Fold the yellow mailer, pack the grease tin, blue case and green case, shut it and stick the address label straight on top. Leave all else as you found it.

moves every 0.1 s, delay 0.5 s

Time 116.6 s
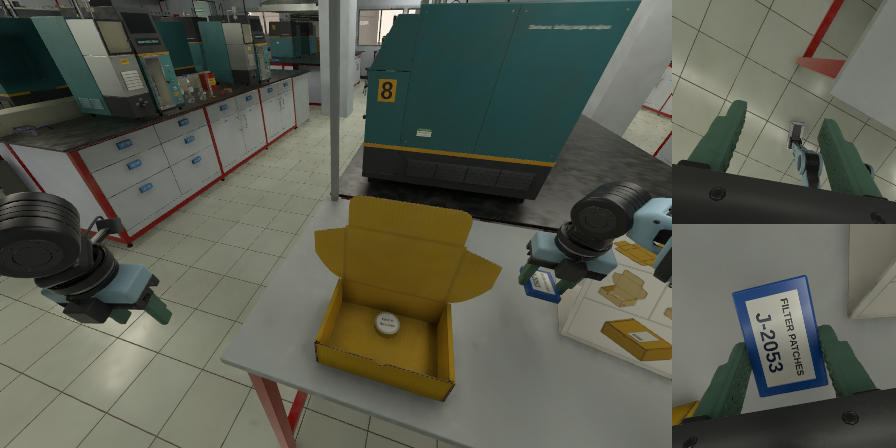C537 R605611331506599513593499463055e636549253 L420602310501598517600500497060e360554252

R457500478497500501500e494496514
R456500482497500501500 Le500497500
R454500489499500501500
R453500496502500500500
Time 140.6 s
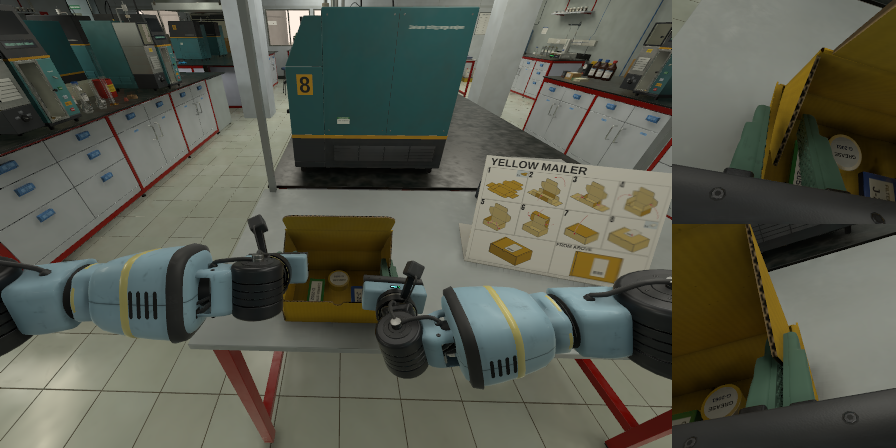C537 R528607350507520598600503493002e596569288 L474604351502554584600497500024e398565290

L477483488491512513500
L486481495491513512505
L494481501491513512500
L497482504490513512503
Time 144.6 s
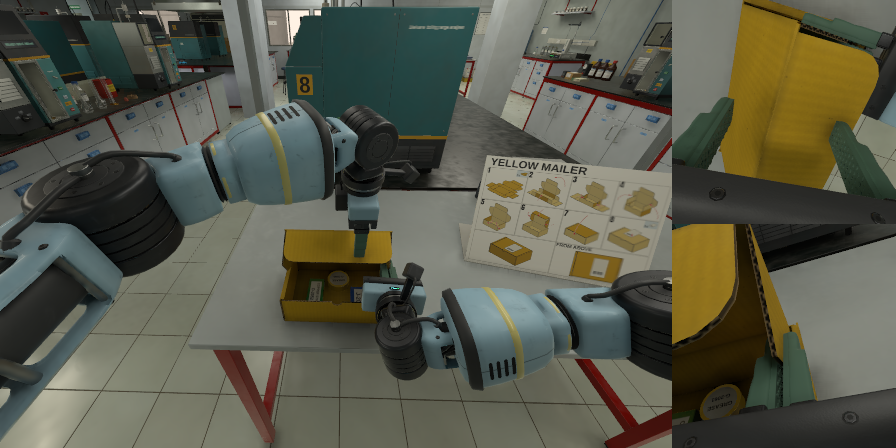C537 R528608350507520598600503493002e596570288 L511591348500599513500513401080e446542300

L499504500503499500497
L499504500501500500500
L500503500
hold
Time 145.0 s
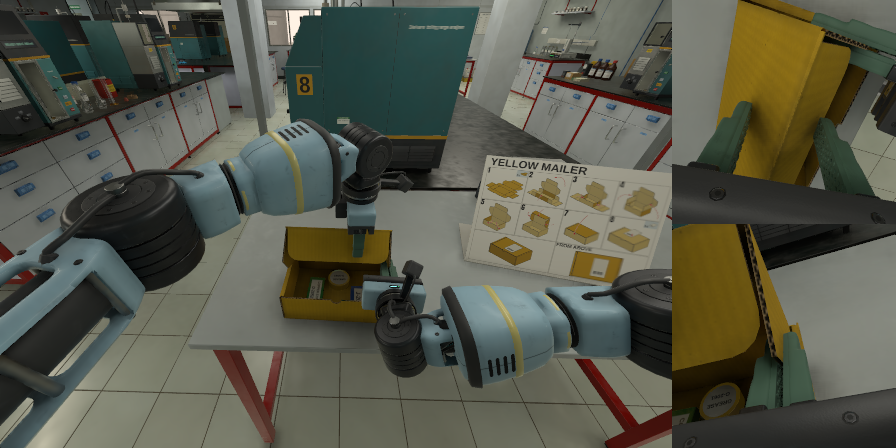C537 R528608351507521598600502492002e596569288 L511597352500599511499511401047e449545300

hold
R499499500501499501522
hold
R500500500500500500500
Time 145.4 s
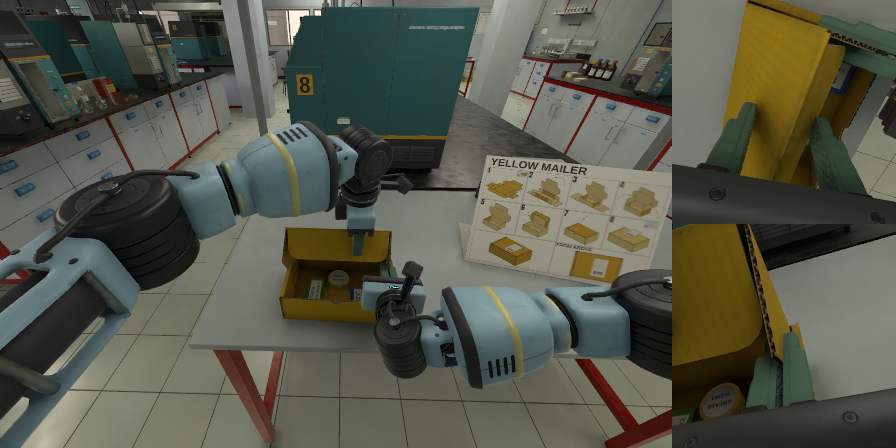C537 R528608351507521598600502492002e596570288 L511597352500599514500514401045e448545300

R501501500
R499498491500499500500
R496492474500498500500
R500489469496497498500e510492498
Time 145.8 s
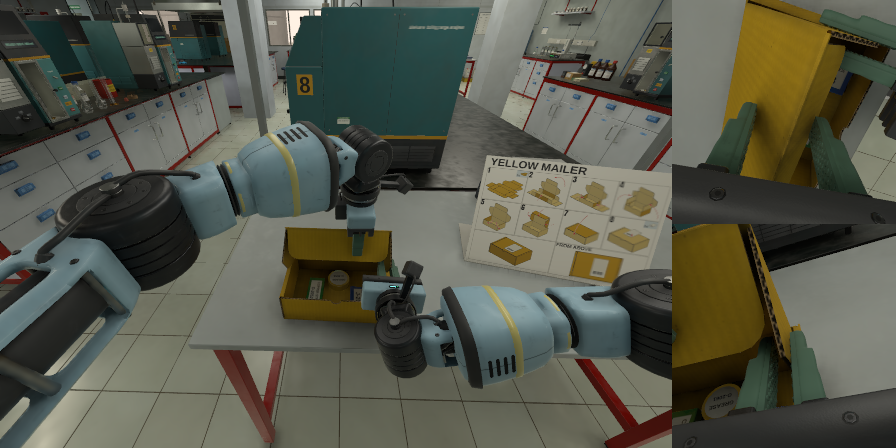C537 R528607351506520598600503493024e596569288 L511597352500599514500514401045e448545300

R509489478491496495500e518481496 Le500498500
R520491487487495492506e527475490
R530493492485495492500e534472484
R538495494485496492500e539473477 L500505498504499500500
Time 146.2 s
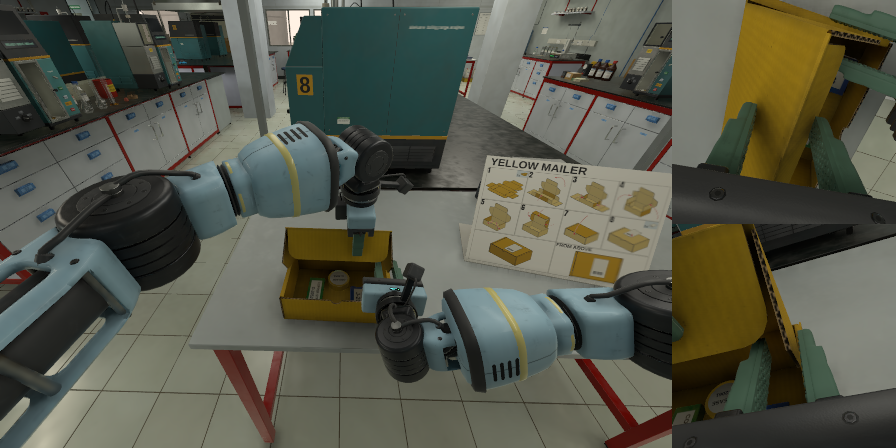C537 R527606345505520598600503494024e597570287 L511597352500599514500514401045e448545300

R544496497486496492500e541473471 L500510493511499500500
R534490508493493494506 L500514490516500500500
R513481523504490497500 L500517488518500500500
R499471532511488498500 L500517490518500500500
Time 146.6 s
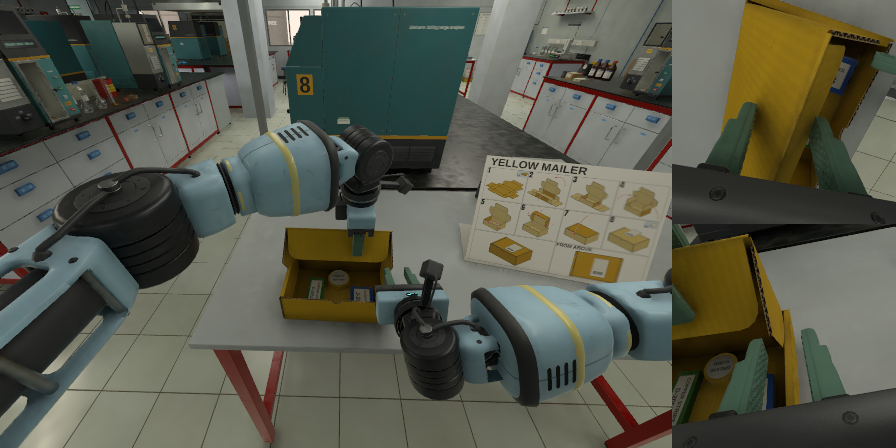C537 R535602338501536593600493502030e608560283 L511597352500599514500514401045e448544300

R495468532513487497500 L500518491517500500500
R497467528514487496500e506491493 L500519492517500500500
R498467525514487496500e506490493 L500519493518500501500
R499468523513487494500 L500519495518500500500
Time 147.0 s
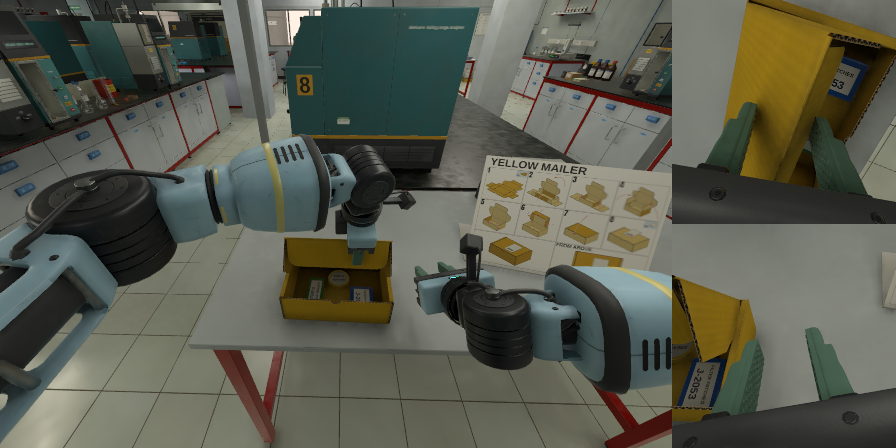C537 R548597341495544590598484513036e622551273 L511602348500594535500535406045e440544301

R501470520512488493500 L500520496517500500500
R502470517512488492500 L500516497e505507500
R502473514512488491500 L500508497495500500500
R504475512511489489500 L500502497485500499508
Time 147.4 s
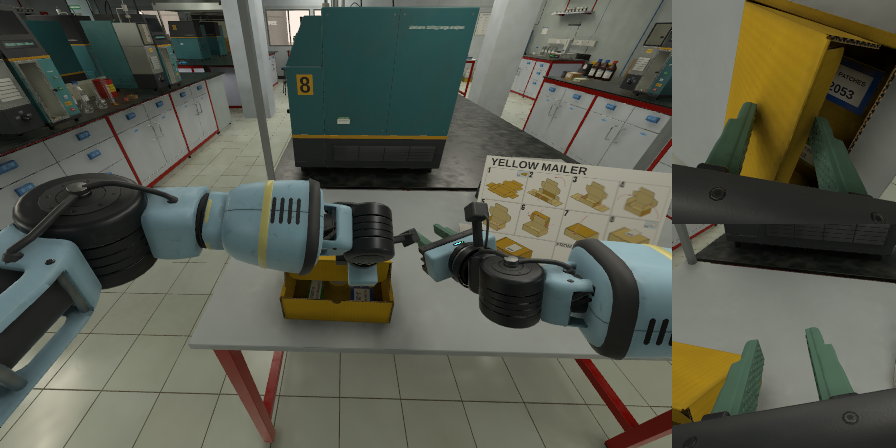C537 R546583354479526594593475528036e624548270 L511609345500581559500559419045e437546301

R505477510510489488500 L500500496482500499500
R506478508510490488500 L500500495482500499514
R508480507510490488500 L500499495482500500500
R509482506509490487500 L500500494482500500509
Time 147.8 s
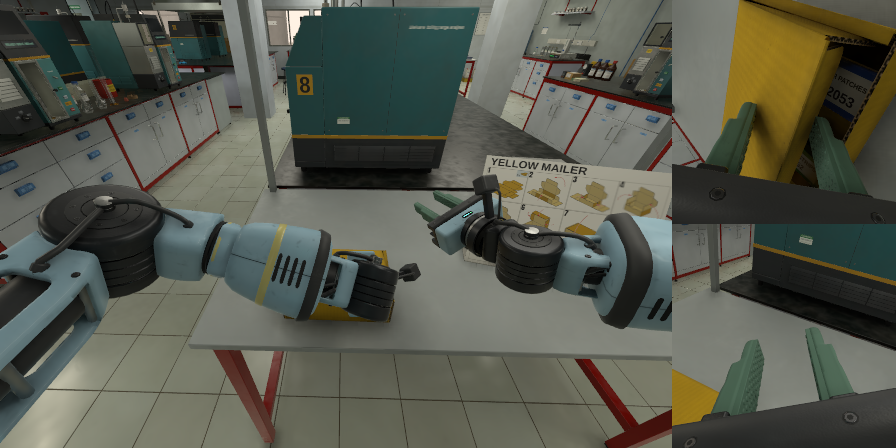C537 R546570361464513592582458538036e627545266 L511615343500573568499568427045e439549301

R512485505508491486500 L500500493482499499500
R514487503507492485500 L500500493482500499513e504501500
R515490502506492484500 L500501491482500500500
R518492501505492484500 L500502491485500500500
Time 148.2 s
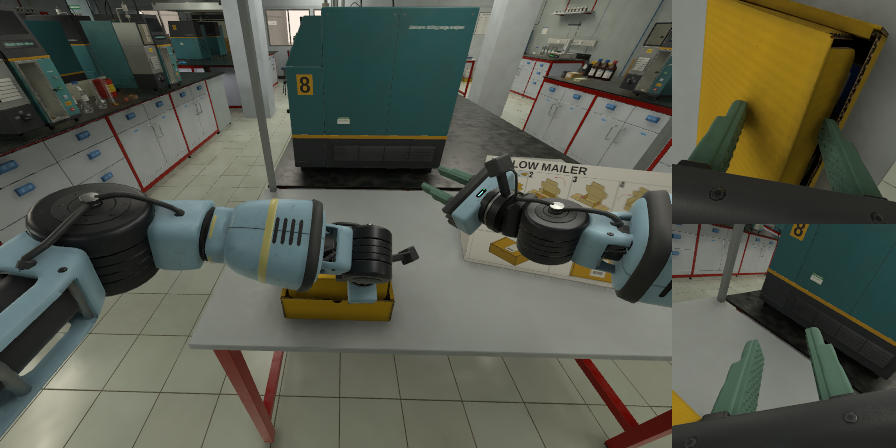C537 R549560365452507587566437541036e629543263 L511614341500589546499546411060e437549301

R521496501505493483500 L501508491490500500500
R522497501504494483500 L500511494494500500500
R524498500503494483500 L500513496496500500500
R527499499502494482500 L500513499497500500503
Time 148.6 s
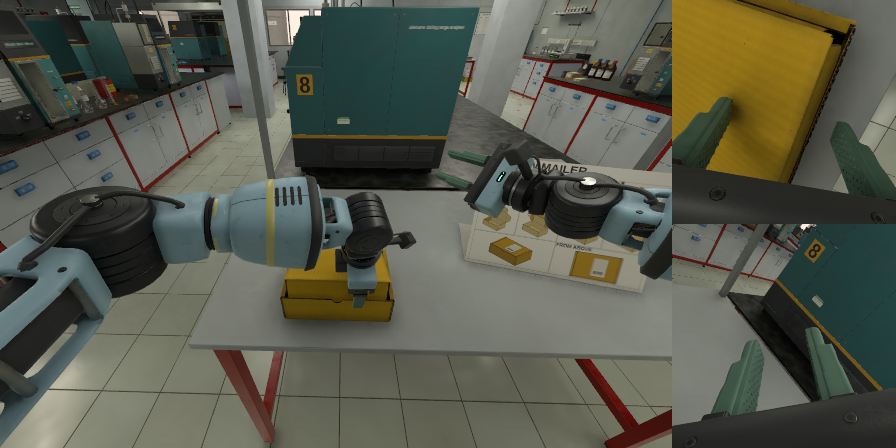C537 R555554367443510581544420541036e631539260 L511614338500598521500521402082e439549301

R531502498501495482500e503492492 L500514500
R534503497500496482500 L500511500499500500500
R537505496499497481500
R538503495499497481500 L501491500
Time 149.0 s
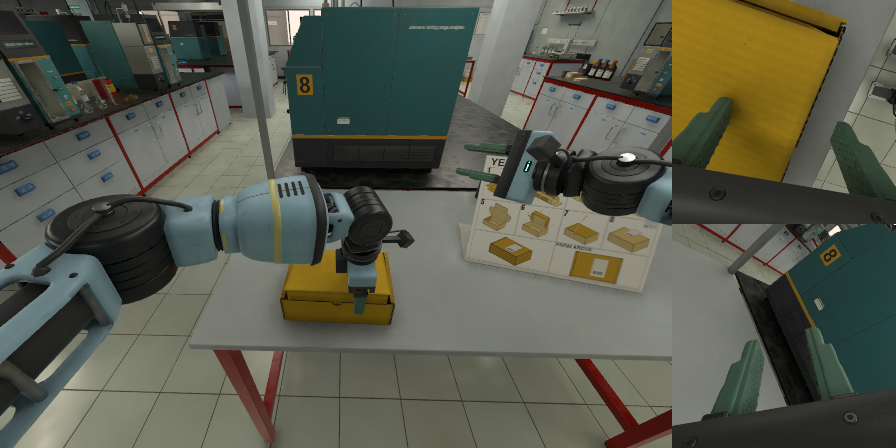C537 R564553367439520576518410539036e632534256 L511618335500599511500511401082e440553301

R541506494498497482500e505501491 L503469499
R533505494497498486500e504504495 L499455501500500499488
R516503496498500493500 L487459504499500497500
L470472509498500495486e466487499
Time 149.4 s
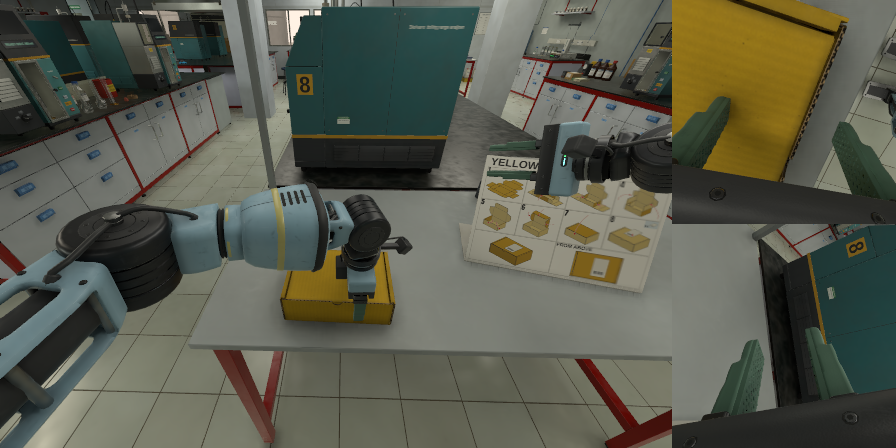C537 R579554365442537573490408538036e634530252 L511621335500600509500509400085e441555301

R498500501 L456484514498500494500e456493497
L451492514498500495491
L451495513498500496500
L451495511499501496491
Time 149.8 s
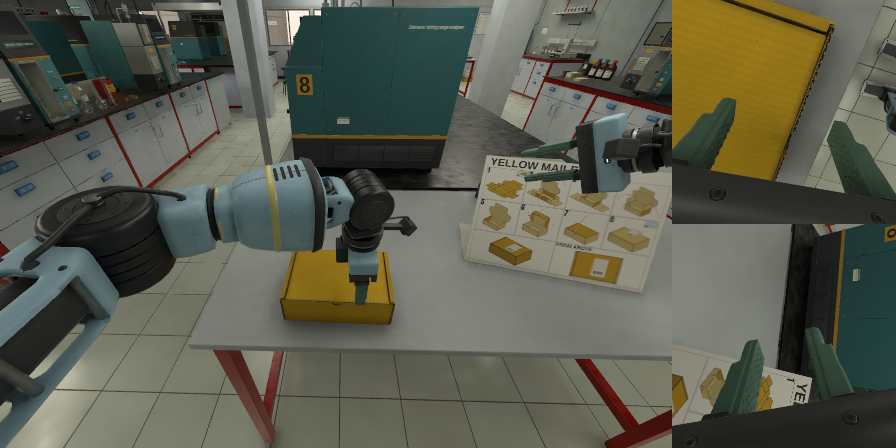C537 R592556363448550570471413540036e635530249 L509606335502600508500508400073e437548301

L450495510499500496500
L450496507498500496491e460500485
L450497503498500496500e461499483
L450497499499500497494
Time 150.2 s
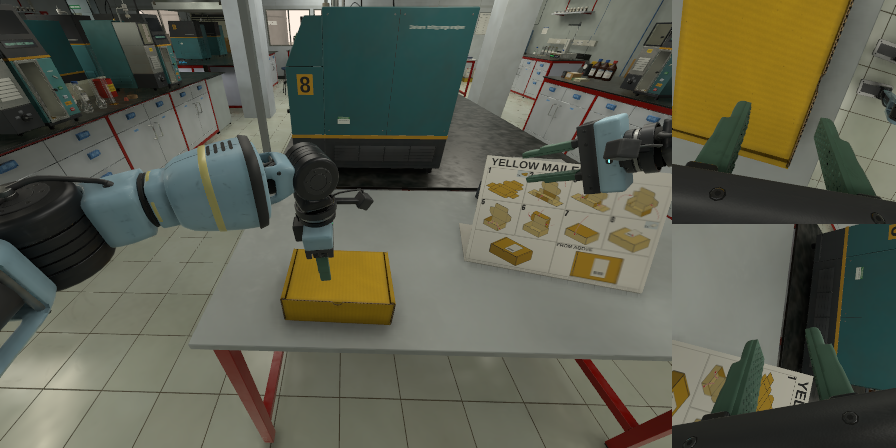C537 R592556363449550570471413540036e635530249 L490601341510599505500505400054e418547299

L450498496499500498500
L450498493499500498494
L450498491499500498500
L451497489499500498494e468499474
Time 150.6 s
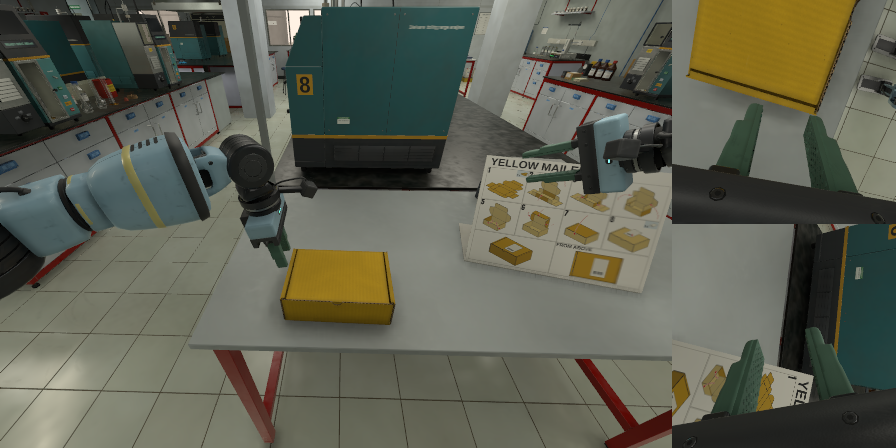C537 R592556363449550570471413540036e635530249 L468599344516599503500503400036e400547293

L451498487499500498500e469498471
L452498486500500498494
L453499483499501498500
L453500481499500499496
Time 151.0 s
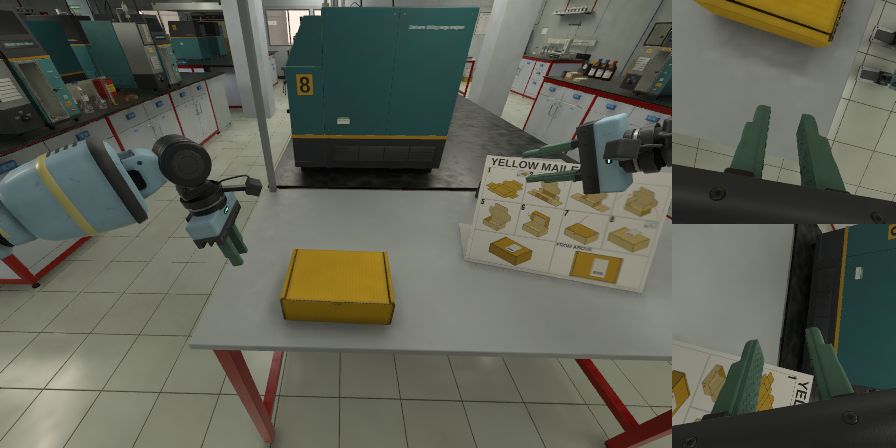C537 R592556363449550570471413540036e635530249 L446598342520598502500502400024e384549283

L454499479499500498500
L455499477499500498495
L456500475499500498500
L467500479
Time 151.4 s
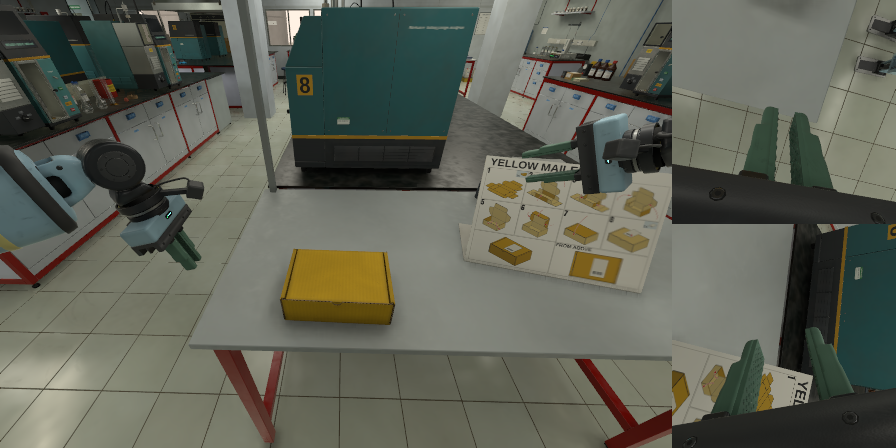C537 R592556363449550570471413540036e635530249 L425597336523597501500501400012e371550270

L485501490
hold
L501500501
hold
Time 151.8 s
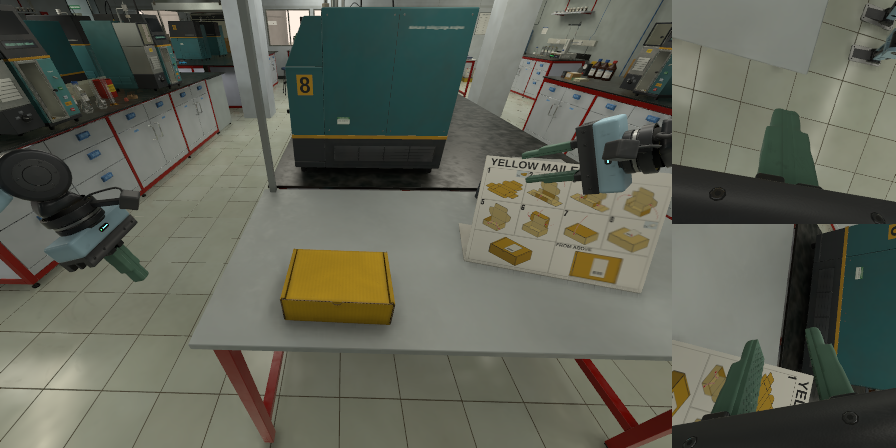C537 R592556363449550570471413540036e635530249 L405597326526597500500500400000e361551255

hold
hold
R498499500 L499500500
hold
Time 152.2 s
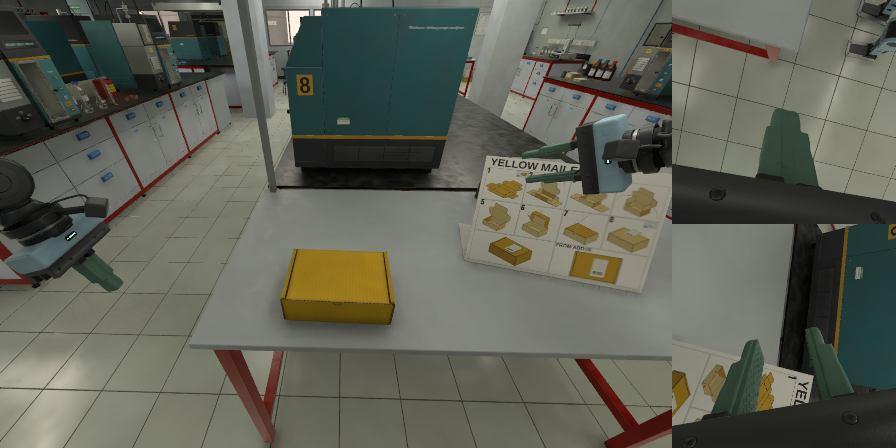C537 R592556363449550570471413540036e635530249 L401597323526597500500500400000e360551251

L499500500
hold
hold
hold
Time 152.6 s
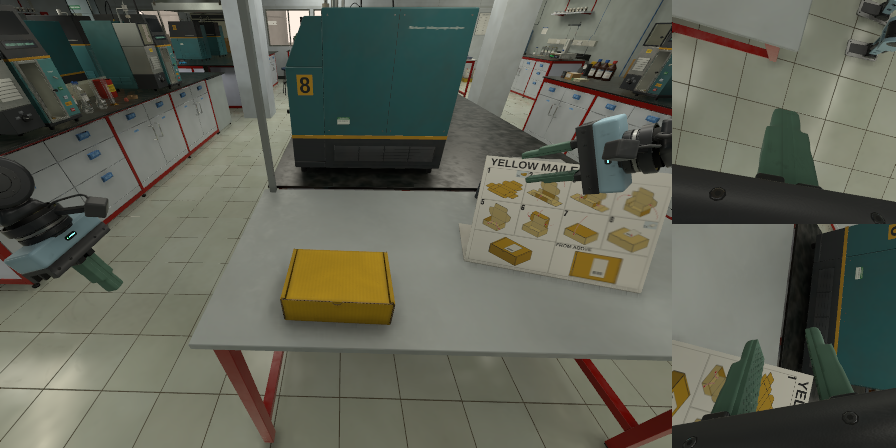C537 R591556363449550570471413540036e635530249 L401597323526597500500500400000e360551252

B500499500
B500497501
B501495502
B501493502
B502490502
B502488503
B502486505
